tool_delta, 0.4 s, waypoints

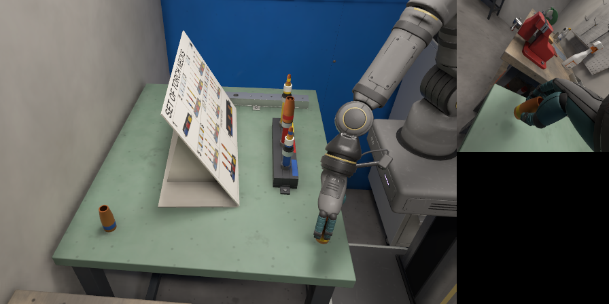R 190 553 427, 0 100 0, -47 0 -88, 20, tips 13 23 104, 21 56 105, 5 56 105. Base. Camera 627, 0 64 77, 100 0 0

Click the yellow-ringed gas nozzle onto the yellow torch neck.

R453412425500500551485t502515495i499491498m500491497 B500500500
